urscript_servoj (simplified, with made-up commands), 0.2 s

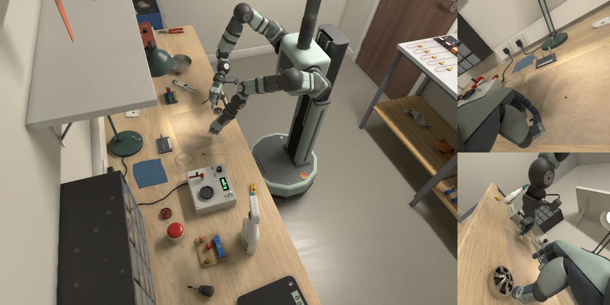R joints 134 -5 3 113 -48 26 -51, 516 18 52, 30 37 -88, 51 71 48, 40, tips 12 3 104, 13 76 106, 5 37 63, -8 34 56. L joints 131 25 38 109 45 14 22, 567 177 35, 14 -25 -96, -87 -49 0, 0, tips 15 -32 90, 16 -44 92, 5 -37 55, -9 -35 48. Torso joints 670. Base. Camera 832 1123 1115, -21 -58 -79, -95 32 2
right: servoj([2.3353, -0.0801, 0.0606, 1.9680, -0.8424, 0.4526, -0.8877])
right: rq_move(128)
right: set_thumb([0.012, 0.003, 0.104])
right: set_index([0.013, 0.076, 0.106])
right: set_middle([0.005, 0.037, 0.063])
right: set_ring([-0.008, 0.034, 0.056])
left: servoj([2.2939, 0.4340, 0.6613, 1.9040, 0.7935, 0.2528, 0.3812])
left: rq_move(255)
left: set_thumb([0.015, -0.032, 0.090])
left: set_index([0.016, -0.044, 0.092])
left: set_middle([0.005, -0.037, 0.055])
left: set_ring([-0.009, -0.035, 0.048])
set_torso([0.670])
set_base([0.000, 0.000, 0.0000])

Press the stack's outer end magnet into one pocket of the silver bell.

right: servoj([2.2285, -0.0180, 0.0717, 2.0046, -1.0153, 0.6164, -1.1673])
right: set_index([0.012, 0.076, 0.105])
left: servoj([2.3330, 0.4250, 0.6434, 1.9151, 0.7196, 0.1847, 0.1187])
left: rq_move(253)
left: set_thumb([0.015, -0.036, 0.089])
left: set_index([0.017, -0.040, 0.090])
left: set_ring([-0.009, -0.036, 0.048])
